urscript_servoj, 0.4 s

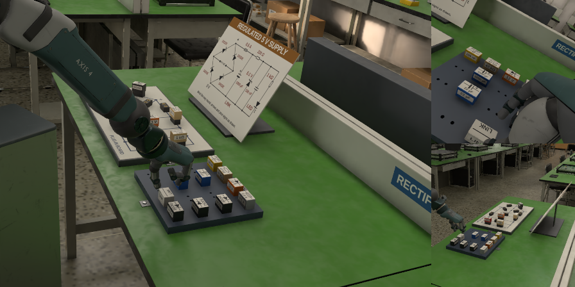R joints 98 15 123 3 25, 14 -517 60, 24 -13 -96, -47 -88 -1, 19, tips 15 23 124, 16 71 125, 6 43 74. Torso joints 529. Base. Camera -654 259 664, 52 -73 -44, -78 -62 10
servoj([1.7148, 0.2533, 2.1480, 0.0504, 0.4441])
rq_move(204)
set_thumb([0.015, 0.023, 0.124])
set_index([0.016, 0.071, 0.125])
set_middle([0.006, 0.043, 0.074])
set_torso([0.529])
set_base([0.000, 0.000, 0.0000])

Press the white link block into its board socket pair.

servoj([1.6972, 0.3379, 2.1480, -0.0338, 0.4469])
rq_move(219)
set_thumb([0.015, 0.027, 0.124])
set_index([0.015, 0.067, 0.125])
set_base([0.000, 0.000, -0.0002])
